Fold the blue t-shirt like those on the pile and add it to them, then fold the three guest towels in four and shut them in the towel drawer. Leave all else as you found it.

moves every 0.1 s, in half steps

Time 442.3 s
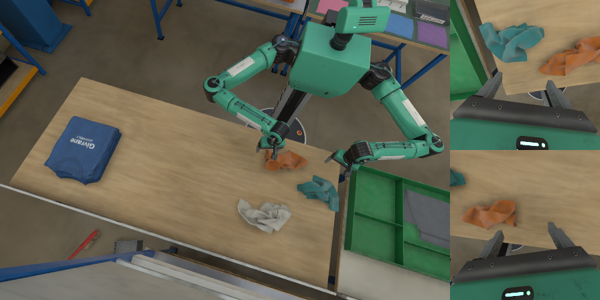C568 R574771358500600500400500491090e504728416 L662771340500600500418500558089e752727358

R559500491497504501500 L521500475499516502500
R576502486497506501497 L526502469499520502495
R587504486497508501500 L531504464499524502500
R593506484498508499496 L532506463498526504497
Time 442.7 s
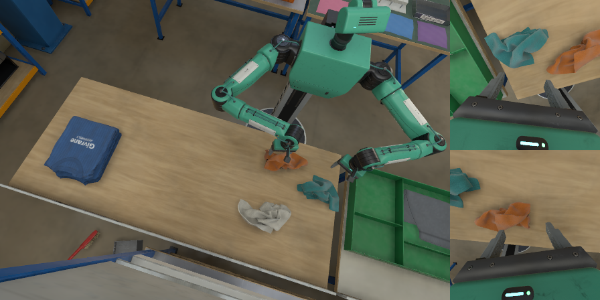C568 R592772354499600499400499497078e514730406 L668772332498600500430499571078e756728361

R594508485498508499500e568504441 L530508462500526504500
R592510486497510501495e571504445 L530510462498528504495
R592514486497510501500e573506449 L530514462498530504500
R592516486496510498496 L529518463499530502496
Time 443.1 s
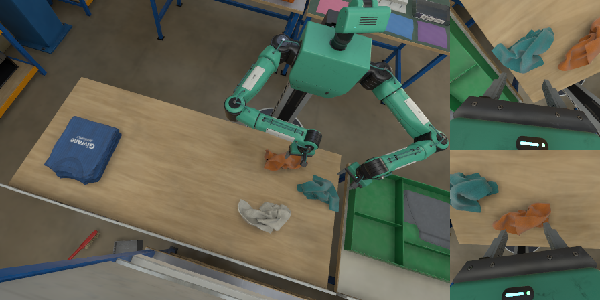C568 R610774351499600498400499503073e530731394 L674775324495600500444497583073e760728363

R592518486496510498500 L528520465499530502500
R588522489497510501496 L526522464498530504495
R584524488497510501500 L525524466498530504500
R581526489496510500495 L523526469498532504496
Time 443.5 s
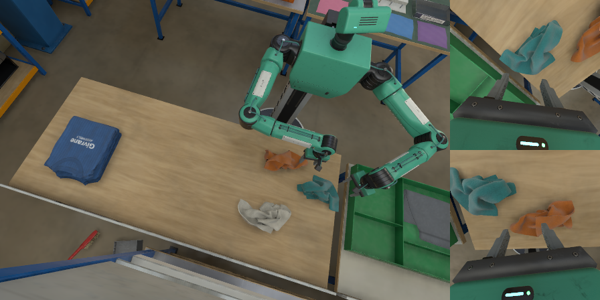C568 R632780347498600496401499512060e547734385 L681781315493600501468496595060e763730365

R575528491496510498500 L521530473498532504500
R573530492496510498496e567512482 L521530475498532504496
R568532491496510500500 L518532476496532503500
R566534492496510500494 L517536477496530503493
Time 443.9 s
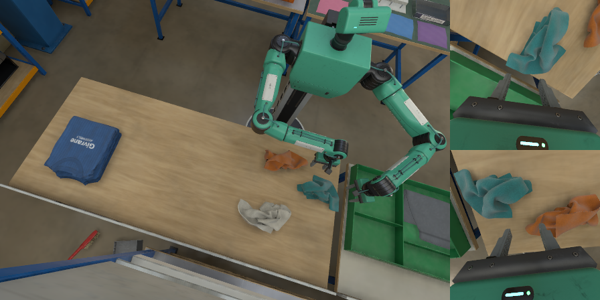C568 R647786345498600494402499519056e562737381 L685787309491600502489497599056e763733366

R565544494496510498500 L516544479498530504500
R560554494496510498494 L514554483498528504495e496514500
R555568495498510499500 L511566483498524504500
R548576496496510498496 L510570485496520503496
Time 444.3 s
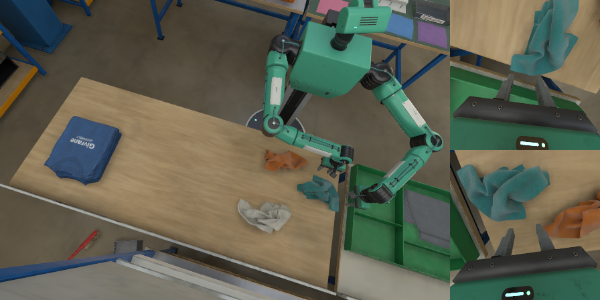C568 R662801343498600493404500527040e575743381 L689802304488599503512498599040e763736367

R538578498496510500500 L507572490496518503500
R530572500497508501500e541532508 L504566493498518504500
R522558501498506499500 L503554495498514504500
R515540501 L503538499497508501500
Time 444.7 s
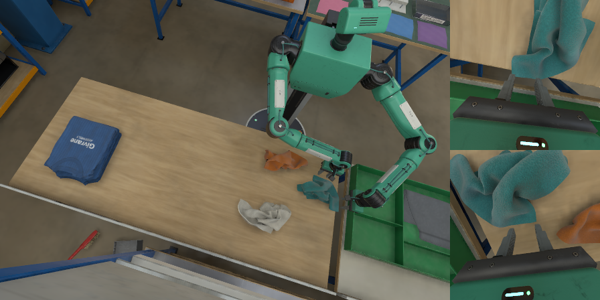C568 R668815342497600492405500533040e584751382 L690815302486599504523499597040e761743367

R506520501498502499500 L502518501498504499500
R501504503498502499497 L499504502500502500497
hold
hold
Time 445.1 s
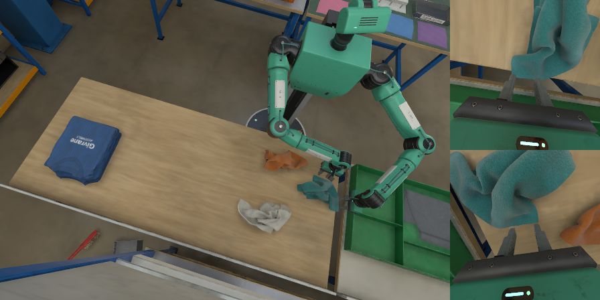C568 R669817342498600492406501534037e585752383 L691818302486599504525500597037e761744367

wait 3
L498496504
L498494504
L496494503
hold
